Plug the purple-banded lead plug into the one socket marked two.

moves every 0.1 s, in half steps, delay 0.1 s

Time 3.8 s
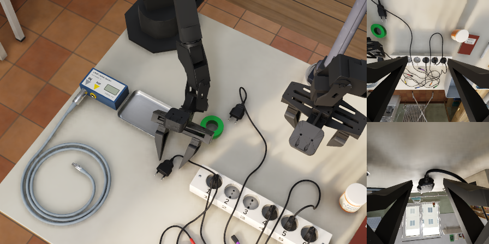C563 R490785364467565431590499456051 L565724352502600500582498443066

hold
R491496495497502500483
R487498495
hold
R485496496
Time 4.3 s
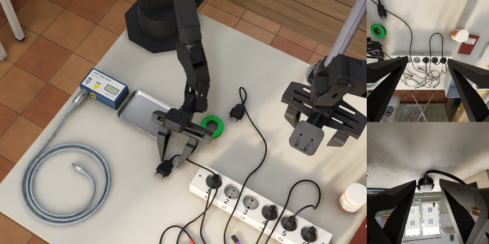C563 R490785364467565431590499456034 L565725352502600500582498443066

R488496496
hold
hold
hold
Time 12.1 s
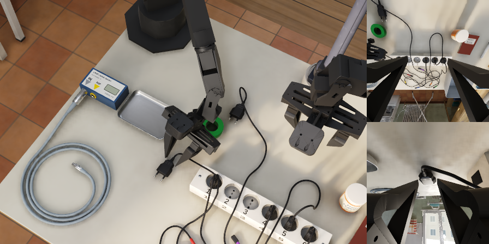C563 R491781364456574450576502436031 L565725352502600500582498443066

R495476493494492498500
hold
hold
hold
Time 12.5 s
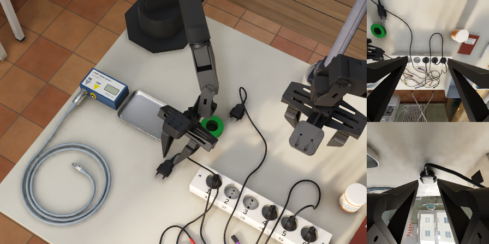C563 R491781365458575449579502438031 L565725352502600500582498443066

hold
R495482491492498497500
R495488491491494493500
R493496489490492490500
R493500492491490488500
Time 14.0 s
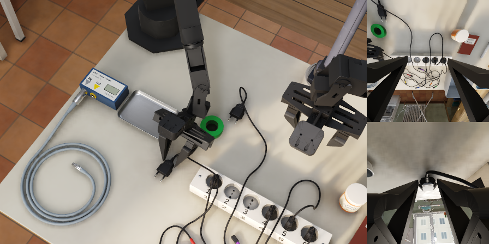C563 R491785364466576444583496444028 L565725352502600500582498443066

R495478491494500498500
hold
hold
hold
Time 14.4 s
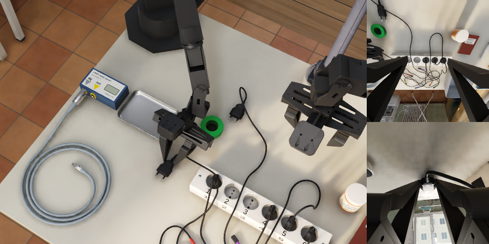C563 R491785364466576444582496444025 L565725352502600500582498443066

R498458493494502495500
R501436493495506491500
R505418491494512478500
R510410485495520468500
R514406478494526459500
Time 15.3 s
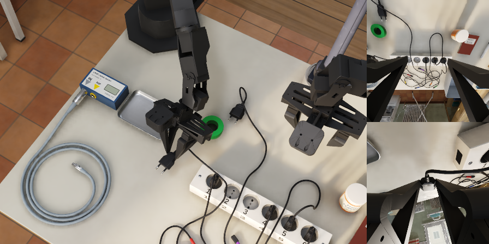C563 R494771363478584450571479433025 L565725352502600500582498443066

R535410471494528452500
R537410473496528454500
R538412471496526454500
R538412471497526455500
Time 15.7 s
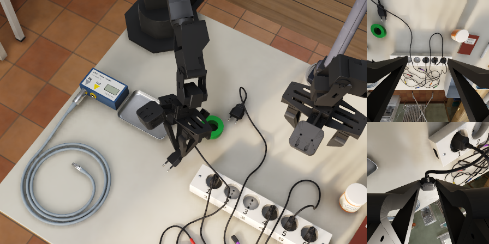C563 R500761361493589455551464421025 L565725352502600500582498443066

R536412470497526455500
R536416470499526456500
R539420470500526454500
R537430468502526456500
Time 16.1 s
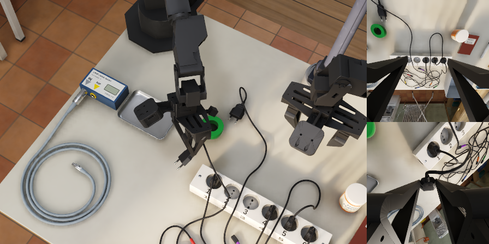C563 R506752358508590457530457415025 L565725352502600500582498443066

R537440468504526455500
R537446468504528455500
R536450467504528455500
R536454467506526457500
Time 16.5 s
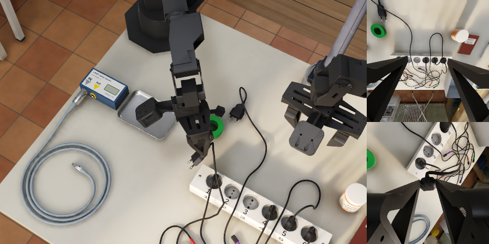C563 R511746355521589459511456411025 L565725352502600500582498443066

R534458466506526457500
R533462467507526455500
R530464468507526455500
R529470469509526456500
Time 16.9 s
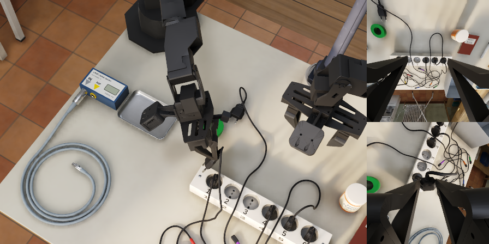C563 R518742350538584460486463408025 L565725352502600500582498443066

R526474470509526456500
R524480473509526456500
R521484473509526456500
R518488474509526456500
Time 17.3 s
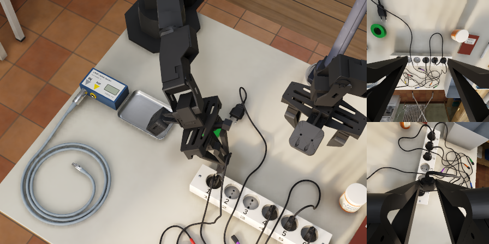C563 R522742348549578461469474409025 L565725352502600500582498443066

R514498475510526457500
R514510478512526459500
R513520480512524461500
R516536482509518472500
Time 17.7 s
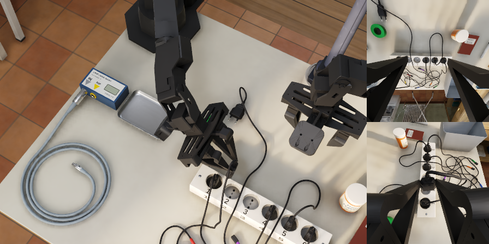C563 R526744344561567459452491413025 L565725352502600500582498443066

R518550486
R513552490
R511544493
R510524497
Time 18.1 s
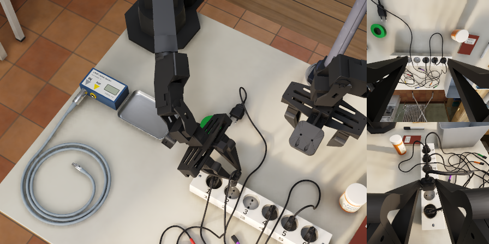C563 R527751342564564458446499416025 L565725352502600500582498443066

hold
hold
R508490499
hold
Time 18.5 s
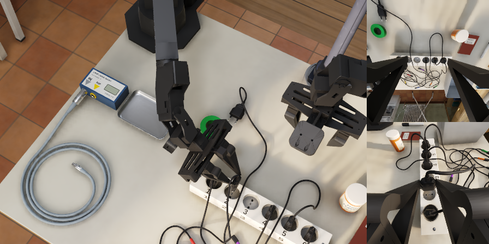C563 R528756342565563457445499416025 L565725352502600500582498443066

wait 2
R500502497497502498500
R495516493
R492528494497504498500
R489530494498504496500
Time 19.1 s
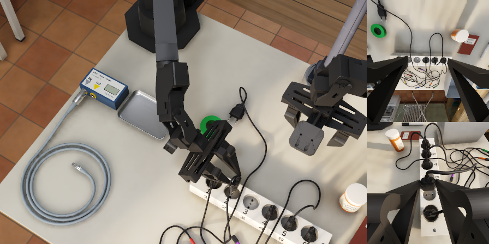C563 R528758342565563457445499416025 L565725352502600500582498443066

R488524493498506496500
R489516494
hold
hold
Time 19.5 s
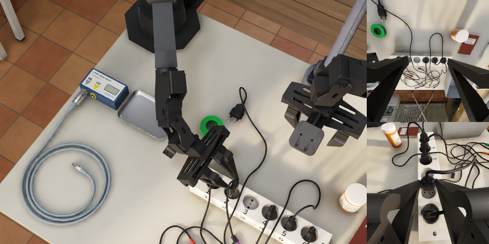C563 R527763342565562456444500417025 L565725352502600500582498443066

hold
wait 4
R498494499
R500494500
R502494501
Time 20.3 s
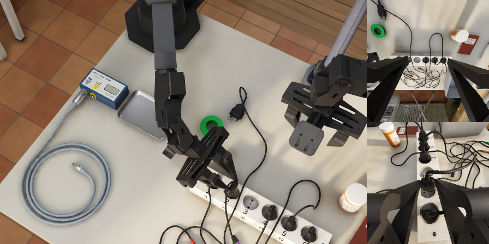C563 R527764342565562456443500418025 L565725352502600500582498443066

R502494501
R502492501498500496500
hold
hold
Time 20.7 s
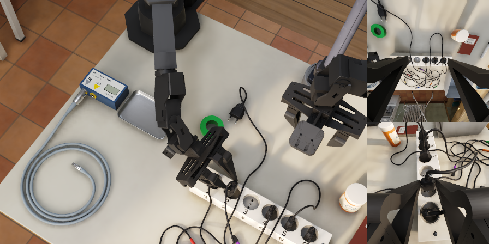C563 R527765342565562456443500418025 L565725352502600500582498443066

R501490498498500499500
hold
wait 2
R501498498
R501504498500500500500
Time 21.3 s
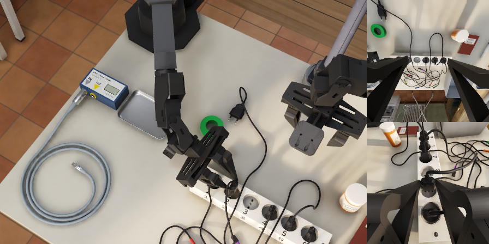C563 R527765342565562456443500418025 L565725352502600500582498443066

R500510500
R499514502503500500500
R500518503
R499520504503500500500
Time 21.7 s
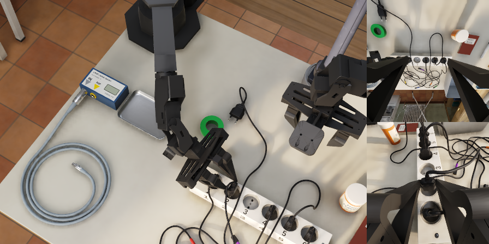C563 R526767342565562456443501418025 L565725352502600500582498443066

R499518504
hold
R501512506502498501500
R501510506
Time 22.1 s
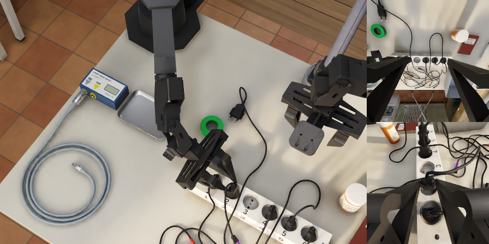C563 R526769342565562456443502418025 L565725352502600500582498443066

hold
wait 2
R499520507504500501500
R500534510507500501500
R499548514509500502500
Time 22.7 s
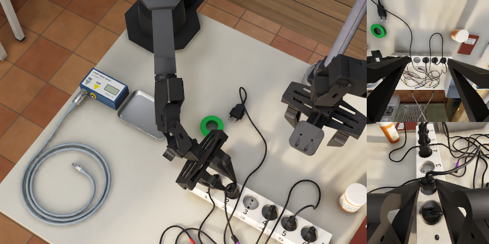C563 R526770342565562457443502418025 L565725352503600500582498443066

R498558519510500503500
R497572526513498505500
R495582532515498507500
R496586535518498506500
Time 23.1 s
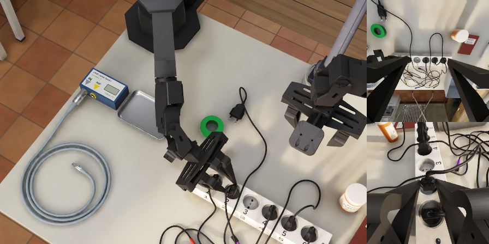C563 R527772342565562456442503418025 L565725352503600500582498443066

R493590538519496508500
R493592538
R493588538
R496568528514496508500
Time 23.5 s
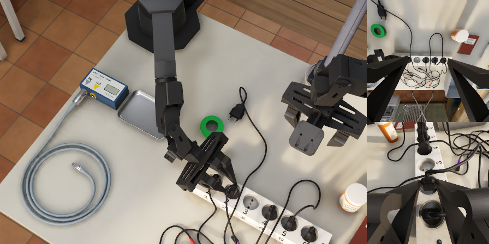C563 R527772342566561456442504419025 L565725352503600500582498443066

R498544519509496507500
R503520510503496505500
R504498501499496504500
R507482495495496503500
R507468491490496503500
R507466491
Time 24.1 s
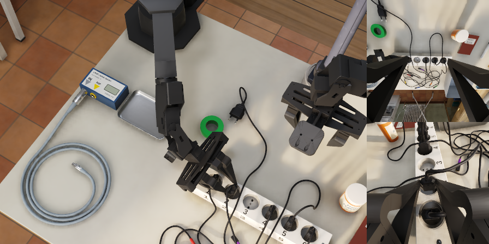C563 R527772342565562457443503418025 L565725352503600500582498443066

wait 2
R508470493493498499521
R508474493496500499500
hold
R505472497
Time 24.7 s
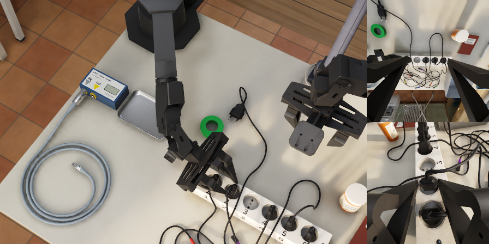C563 R527772342565562457443503418037 L565725352503600500582498443066

R496462502
R483446512
R462424526
R436400536
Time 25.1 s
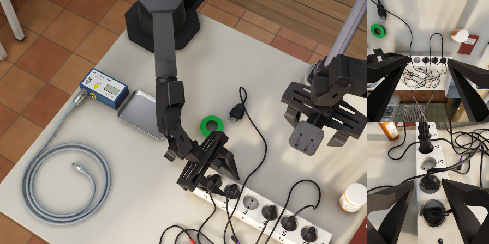C563 R527772343565563458443504418046 L565725352503600500582498443066

R418386543
R414380545
R429390539
R447406529
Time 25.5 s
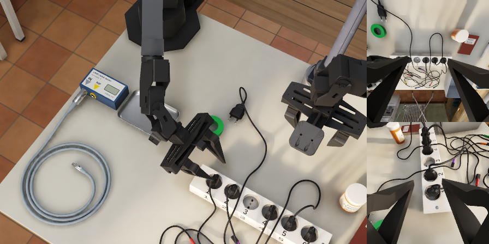C563 R515758351566562457443504418046 L565725352503600500582498443066

R468432518
hold
hold
hold
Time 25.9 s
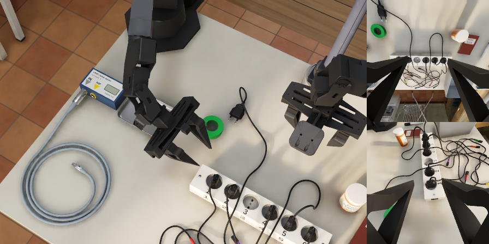C563 R510751354566562457443504418046 L565725352503600500582498443066

hold
hold
hold
hold
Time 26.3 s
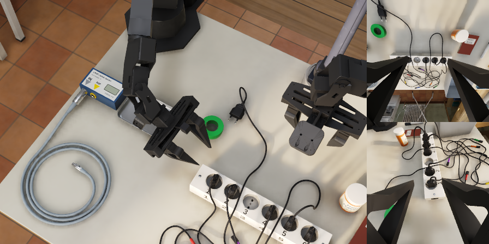C563 R510751354566562458443504418046 L565725352503600500582498443066

hold
hold
hold
hold
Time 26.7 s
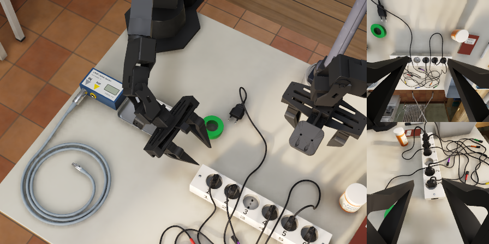C563 R510751354566562458443504418046 L565725352503600500582498443066

done
